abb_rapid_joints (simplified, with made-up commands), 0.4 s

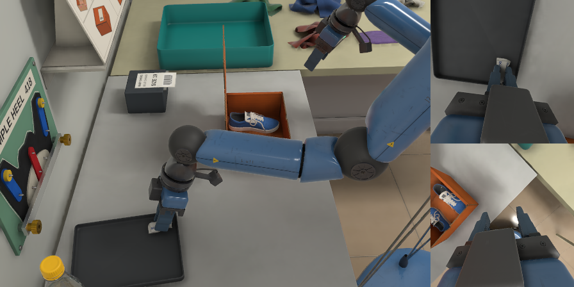R joints -17 6 113 -5 -94 11, 528 -96 146, 42 4 -91, 9 -100 0, 60. L joints 31 18 75 -6 -76 19, 528 510 24, 21 25 -95, 76 -65 0, 13. Torso joints 722. Base. Camera -22 924 826, 51 -56 -65, -75 -66 -3
T_ROB_R: MoveAbsJ [-17.3,6.1,112.6,-5.0,-94.2,10.6], v10, fine, tool0;
T_ROB_R: g_MoveTo 60.4;
T_ROB_L: MoveAbsJ [30.8,18.1,75.5,-6.5,-75.6,19.5], v10, fine, tool0;
T_ROB_L: g_MoveTo 13.0;
Set_torso [721.9];
Set_base [0.0,0.0,0.0];

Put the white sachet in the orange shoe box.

T_ROB_L: MoveAbsJ [30.8,18.1,82.8,-6.3,-82.9,18.6], v150, fine, tool0;
T_ROB_L: g_MoveTo 12.5;
Set_base [0.0,0.1,0.0];
